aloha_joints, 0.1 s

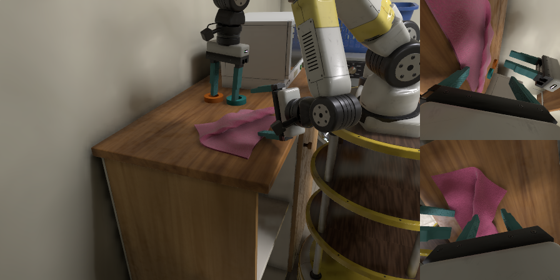R joints -43 48 14 71 -21 66 -20, 514 325 1013, 9 3 -100, 98 -15 9, 60. L joints 29 38 -51 134 77 99 -86, 399 350 979, 76 -57 -31, 24 -18 95, 108. Camera 163 1135 1306, 40 -80 -45, -90 -42 -5
[0.501, 0.656, -0.887, 2.336, 1.342, 1.731, -1.508, 0.99, -0.751, 0.842, 0.236, 1.242, -0.367, 1.144, -0.352, 0.54]

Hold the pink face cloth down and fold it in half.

[0.502, 0.661, -0.885, 2.336, 1.343, 1.727, -1.509, 1.00, -0.738, 1.009, 0.249, 0.956, -0.332, 1.270, -0.413, 0.54]
